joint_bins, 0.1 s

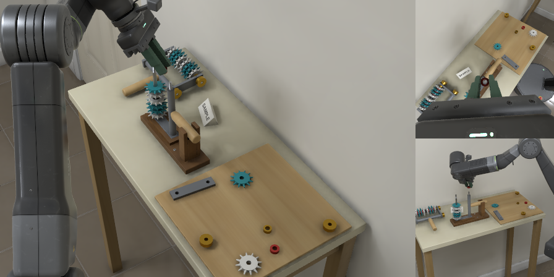R joints -37 48 57 -31 87 -68, 635 224 243, 19 -51 -84, -94 -35 0, 18. Torso joints 492. Camera -207 -527 1102, 58 43 -70, 59 -80 0

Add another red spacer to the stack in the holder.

126 135 115 128 132 124 0 128
